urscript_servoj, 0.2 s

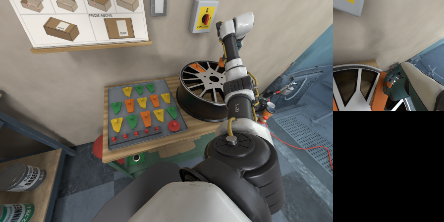R joints 51 65 58 22 -88 36, 381 -794 1034, 0 1 -100, 28 -96 -1, 9, tips 15 35 124, 23 58 125, 6 60 125, -10 40 62, -20 38 55. Torso joints 281. Base. Head -40 49. Camera 93 -57 1371, 44 -42 -80, -63 -77 5
servoj([0.8848, 1.1426, 1.0146, 0.3894, -1.5322, 0.6285])
rq_move(232)
set_thumb([0.015, 0.035, 0.124])
set_index([0.023, 0.058, 0.125])
set_middle([0.006, 0.060, 0.125])
set_ring([-0.010, 0.040, 0.062])
set_little([-0.020, 0.038, 0.055])
set_torso([0.281])
set_base([0.000, 0.000, 0.0000])
set_head([-0.6905, 0.8508])

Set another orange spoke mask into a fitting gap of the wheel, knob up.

servoj([0.8600, 1.1313, 0.9372, 0.3448, -1.4740, 0.6888])
rq_move(255)
set_thumb([0.016, 0.047, 0.121])
set_index([0.023, 0.052, 0.123])
set_middle([0.006, 0.056, 0.124])
set_ring([-0.010, 0.041, 0.062])
set_little([-0.019, 0.038, 0.055])
set_base([0.000, 0.000, 0.0001])
set_head([-0.6893, 0.8507])
